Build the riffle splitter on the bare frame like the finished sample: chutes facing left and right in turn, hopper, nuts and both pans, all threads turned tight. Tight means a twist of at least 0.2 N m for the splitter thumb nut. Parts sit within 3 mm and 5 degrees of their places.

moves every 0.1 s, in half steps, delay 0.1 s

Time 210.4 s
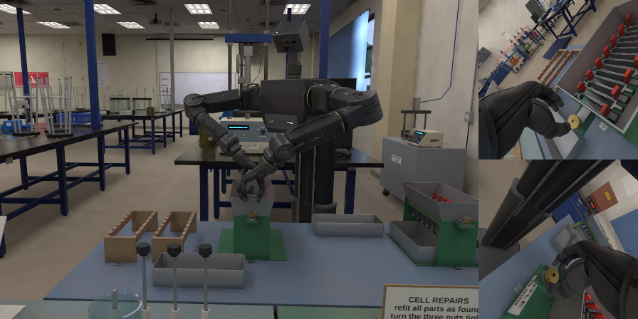C509 R513589641501598480600500505030t512518604i520560605m505561605r491534555l481534548e447511696 L509581548500600500594500467029t513481604i520440605m505440605r492466555l482468549e598507550

R501442503l501500501e496464507
R501464503e498478504
Re499492502
Rl500499501
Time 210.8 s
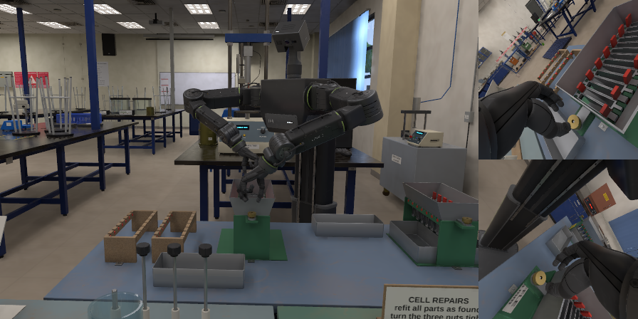C509 R513580641501598480600500504030t512518604i520561605m505561605r491534555l482533549e446505698 L510581548500600500594500467029t513481604i520440605m505440605r492466555l482468549e598507550

hold
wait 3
R504502502
hold
hold
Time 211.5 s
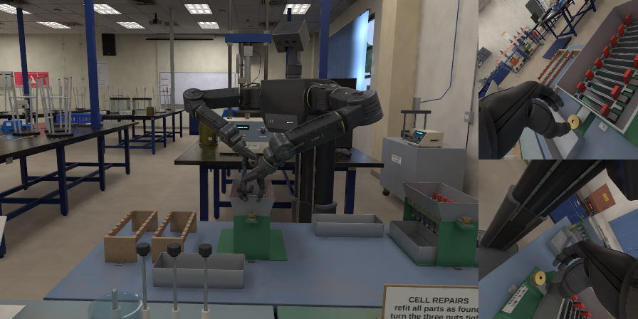C509 R513580641501598480600500504030t512518604i520561605m505561605r491534555l482533550e446505698 L509581548500600500594500467029t513481604i520440605m505440605r492466555l482468549e598507550

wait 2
Rt500497501i500504501m500501501r500500501
Rt500489502i499512502m500509502r500498510l501499503
Rt500479501i498521501m499519502r499511534l501501522
Rt500477498i498521499m499522500r497535545l498521538
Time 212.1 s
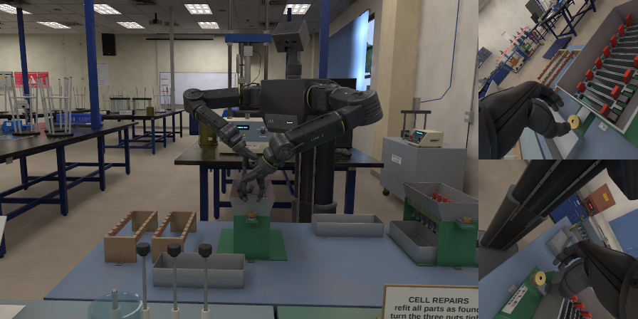C509 R513581641501598480600500504038t512514605i520566606m505564606r491533558l482532551e446505697 L509581548500600500594500467029t513481604i520440605m505440605r492466555l482468549e598507550

Rt500483497i498515497m498519498r498557532l493550532
Ri499508498m499511498r499542512l494552513
Rr501524499l497531498
Rr500509499l500511496
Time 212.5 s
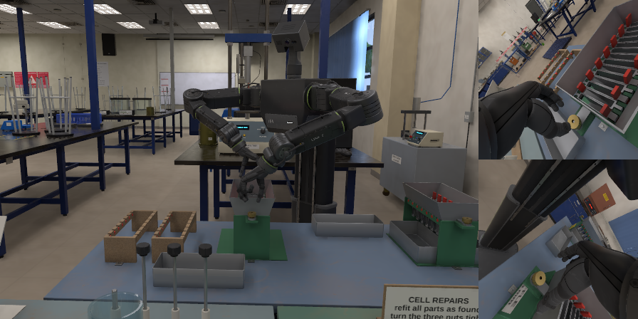C509 R513581641501598480600500504081t512491604i518587605m503588605r489581604l477575591e446505697 L509581548500600500594500467029t513481604i520440605m505440605r492466555l482468549e598507550

R498500504l500505497 L501494503
R483500507498492504500 L501474503
R459500512496482507500t500502501i500494501m500497500r500497500l500498501 L501450503
R419504520492466514500t500508501i500488501m500491500r500491500l500494503 L500434504
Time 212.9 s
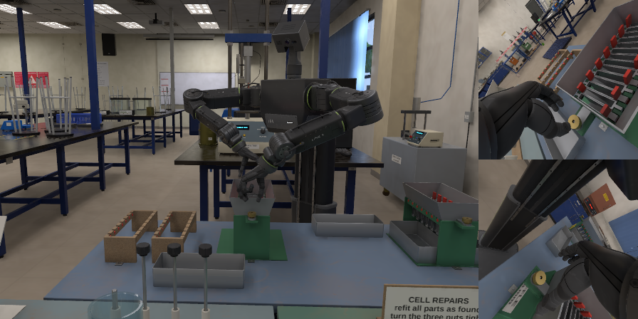C509 R512581641501598480600500505081t512489603i518589604m503589605r489590602l477586587e446505698 L509580548500600500594500467029t513481604i520440605m505440605r492466555l482468549e598506550

R385508524489452521500t500511501i500485501m500488500r500489500l500491504 L500430504
R360514515488440527500t501512501i500488500m500488500r500489500l500489503e497486530 L502450505
R349520498488436530500i500488500m500488500r500489500l500488502e499486506
R354532467492438532500t500504499i500488500m500488500r500489500l500489500e502490462
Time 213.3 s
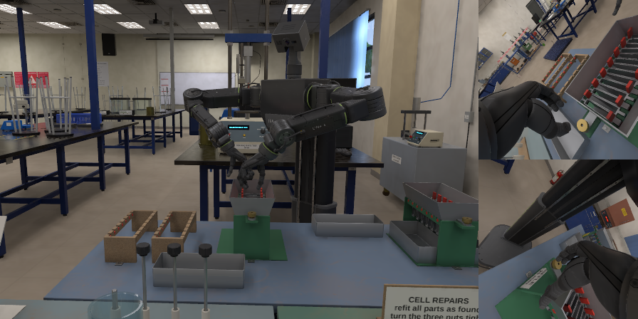C509 R495582644497596473595511529063t512500606i517573605m503577605r489579603l477575592e445504705 L510569548500600500595500467029t513481604i520440605m505440605r492466555l482468549e601503550

R362542439496446537500t500503498i500488500m500488500r500489500l500493499
R384552417502458538500t500508499i500495500m500488500r500488500l500493499
R402556408504470539500t500511500i500495500m500495500r500489500l500497500
R430548419505482532500t500512500m500495500r500494499l500496500 L502498501
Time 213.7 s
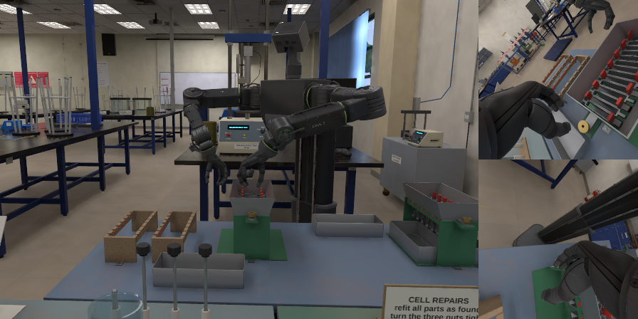C509 R471589636488594468577529557041t513507604i517560605m503562605r489564603l477563592e446504696 L509568548500600500595500467029t513481604i520440605m505440605r492466555l482468549e601503550

R455536440505488525500t500511500i500497500m500497500r500497500e526518418
R477520467502494517500t500507499i500495499m500496499r500499500e518506450
Rt500501500i500499500m500499500
R496502498t500502500i500499500m500499500
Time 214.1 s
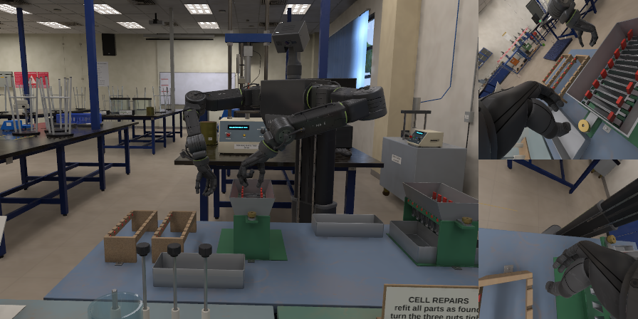C509 R461596624477593470566538565024t513520604i517556605m503557605r489558602l477559592e450508682 L509568548500600500594500467029t513481604i520440605m505440605r492466555l482468549e601503550

Rt501512497i500495498m500497499
Rt500501500i500501500m500500501
Rt499498501m500501501
hold
